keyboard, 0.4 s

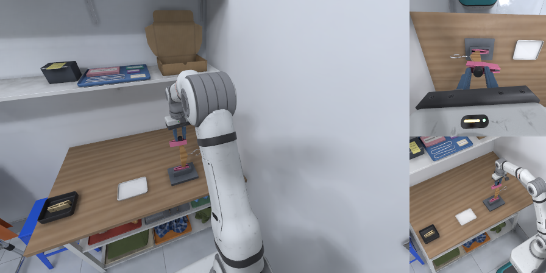R -121 490 629, 0 100 0, -89 0 -45, 31. Base. Camera 768, 0 61 79, 100 0 0

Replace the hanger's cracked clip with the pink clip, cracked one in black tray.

> q48
